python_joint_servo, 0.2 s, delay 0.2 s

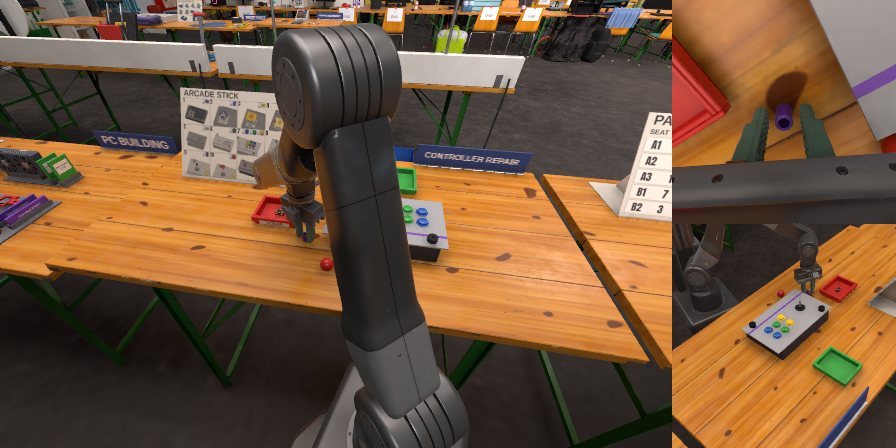R joints -57 35 88 0 57 68, 376 368 19, 0 0 -100, -19 -98 0, 30. Torso joints 380. Base. Camera -94 39 568, 67 33 -67, 45 -90 0
arm.servo_j([-0.995, 0.609, 1.541, 0.003, 0.989, 1.189])
arm.gripper.move(0.030)
torso.move(0.380)
base.move(0.000, 0.000, 0.000)

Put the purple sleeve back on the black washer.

arm.servo_j([-0.996, 0.609, 1.539, 0.003, 0.991, 1.191])
arm.gripper.move(0.011)
